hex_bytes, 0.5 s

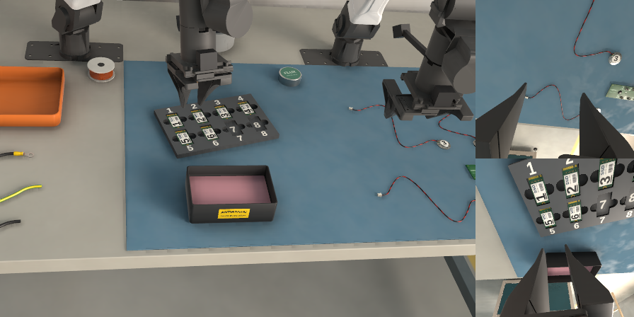R 0 654 856, 11 96 -27, 93 0 37, 28. L 387 635 860, 2 100 0, 99 -2 12, 75. Camera 748, 8 67 74, 99 -13 0

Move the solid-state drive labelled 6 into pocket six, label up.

7B84B16808239439069FE800800800800800800000
